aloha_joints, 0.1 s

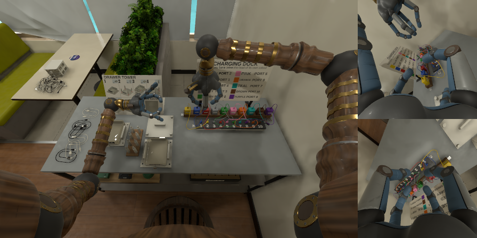R joints 39 91 -91 112 90 -95 78, 611 -135 345, -2 -11 -99, 100 -8 -1, 56, tips 0 -38 179, 38 0 179, 0 37 179, -38 0 179. L joints 57 25 -59 91 111 -85 13, 638 93 289, 0 -100 0, -100 0 0, 40, tips 0 30 163, 146 0 158, 0 -30 163, -146 0 158. Torso joints 511. Base. Head 0 54. Camera 109 0 886, 59 0 -81, 0 -100 0
[0.988, 0.440, -1.031, 1.582, 1.938, -1.487, 0.229, 0.21, 0.000, 0.030, 0.163, 0.146, 0.000, 0.158, 0.000, -0.030, 0.163, -0.146, 0.000, 0.158, 0.672, 1.595, -1.592, 1.957, 1.571, -1.657, 1.367, 0.28, 0.000, -0.038, 0.179, 0.038, 0.000, 0.179, 0.000, 0.037, 0.179, -0.038, 0.000, 0.179, 0.511, 0.000, 0.000, 0.000, -0.002, 0.942]

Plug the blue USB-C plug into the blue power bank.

[0.988, 0.442, -1.030, 1.584, 1.937, -1.486, 0.230, 0.21, 0.000, 0.030, 0.162, 0.146, 0.000, 0.158, 0.000, -0.031, 0.162, -0.146, 0.000, 0.158, 0.673, 1.593, -1.589, 1.957, 1.586, -1.663, 1.365, 0.28, 0.000, -0.038, 0.179, 0.038, 0.000, 0.179, 0.000, 0.038, 0.179, -0.039, 0.000, 0.179, 0.511, 0.000, 0.000, 0.000, -0.001, 0.943]
